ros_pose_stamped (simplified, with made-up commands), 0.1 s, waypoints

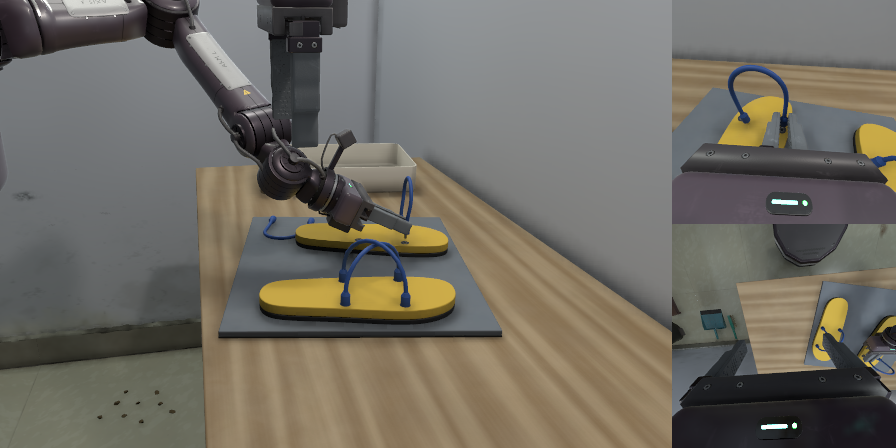R 463 -220 1122, 0 0 -100, 0 100 0, 110. L 687 104 884, 90 -8 -44, -8 -100 0, 11. Base. Camera 381 -739 1221, 21 91 -35, 97 -22 1
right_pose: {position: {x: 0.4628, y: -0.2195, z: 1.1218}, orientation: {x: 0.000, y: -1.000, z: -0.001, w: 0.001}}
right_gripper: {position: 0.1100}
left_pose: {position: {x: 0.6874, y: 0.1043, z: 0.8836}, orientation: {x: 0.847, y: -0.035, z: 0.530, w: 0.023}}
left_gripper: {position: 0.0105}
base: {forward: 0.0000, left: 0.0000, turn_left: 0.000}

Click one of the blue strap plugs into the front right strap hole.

right_pose: {position: {x: 0.4628, y: -0.2194, z: 1.1217}, orientation: {x: 0.000, y: -1.000, z: -0.001, w: 0.000}}
left_pose: {position: {x: 0.6861, y: 0.1055, z: 0.8807}, orientation: {x: 0.848, y: -0.030, z: 0.528, w: 0.024}}
left_gripper: {position: 0.0000}
base: {forward: -0.0006, left: -0.0001, turn_left: 0.000}
